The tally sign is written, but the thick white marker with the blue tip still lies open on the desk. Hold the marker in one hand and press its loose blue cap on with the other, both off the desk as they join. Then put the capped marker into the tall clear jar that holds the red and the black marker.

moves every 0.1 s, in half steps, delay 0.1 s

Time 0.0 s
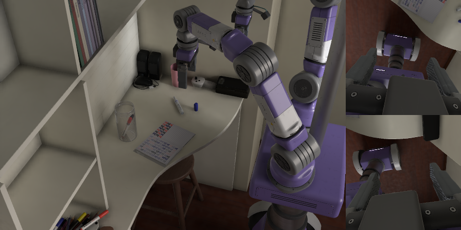C542 R567752642500600500534500594094e627679599 L510740565500600500534500594094e554683504

hold
R500500502500502500500 L502504509
R499498504500504500500 L506508522502502502500
R496498507500510500500 L510518543503504507500
R496498511500516500497 L518532565504504509500
R495498513500520500500 L521542580504504509500
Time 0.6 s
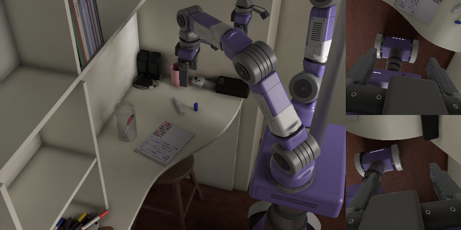C542 R567752643500600500537500593094e626679600 L511742570498600501535500594094e554684507

R493498515500522500490 L522548582506506511491
R493498515500522500500 L523552580506506511500
R493498515500520500485 L523556578506506511494
R493498515500520500500 L521560576508506512500
R493498515500522500492 L522564574508506512493
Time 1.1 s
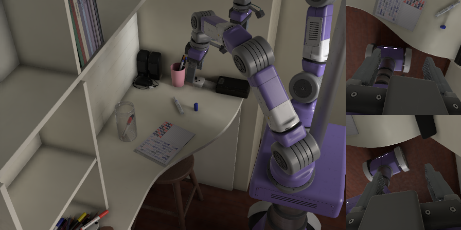C542 R565751647500600500555500584076e623680602 L517755592488599506540499592079e555688520

R493498513500522500500 L523566570506506511500
R491498513500520500492 L521568567506506511493
R491498514500520500500 L520570565506506511500
R491500514500522500493 L520572563506506511494
R491500514500522500500 L520576561508506512500
